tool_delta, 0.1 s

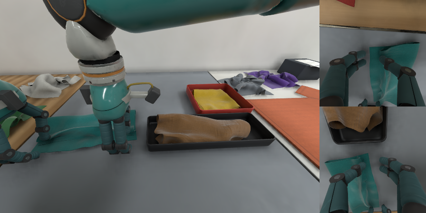R -82 222 167, 0 100 -1, 5 -1 -100, 30, tips 0 -24 145, 12 23 146, -12 23 146. L -277 223 149, 0 100 0, -6 0 100, 30, tips 0 24 145, 12 -24 146, -12 -23 146. Base. Head 0 38. Camera 248, 0 62 79, 100 0 0

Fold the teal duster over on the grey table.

R500496488500500500495t500503500i500498500m500498500 L500504488500500500495t500498500i500502499m500502500 B500500500
